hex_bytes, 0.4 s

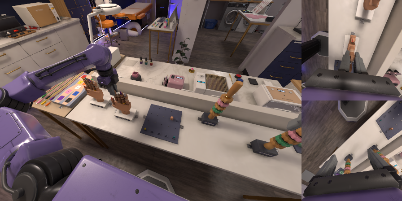R 373 223 76, 0 100 0, -65 0 76, 94. L -205 408 410, 0 100 1, 29 -1 96, 17. Base. Camera 618, 0 76 65, 100 0 0

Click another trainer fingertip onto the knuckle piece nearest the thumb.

8008008008008008000008008007F9800800800FEA800800800
